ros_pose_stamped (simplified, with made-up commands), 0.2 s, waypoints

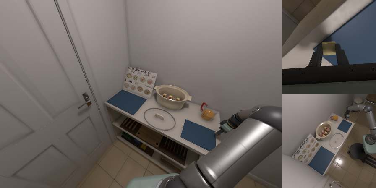R 351 -485 56, 9 18 -98, -34 93 14, 29. Base. Head -5 38. Camera 18 142 739, 78 -7 -62, -9 -100 0
pose: {position: {x: 0.3506, y: -0.4853, z: 0.0557}, orientation: {x: -0.171, y: 0.980, z: 0.079, w: 0.058}}
gripper: {position: 0.0294}
base: {forward: 0.0000, left: 0.0000, turn_left: 0.000}
head: {pan: -0.088, tilt: 0.665}

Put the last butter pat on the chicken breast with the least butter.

pose: {position: {x: 0.3890, y: -0.4639, z: 0.0866}, orientation: {x: -0.118, y: 0.989, z: 0.072, w: 0.045}}
gripper: {position: 0.0265}
head: {pan: -0.086, tilt: 0.662}
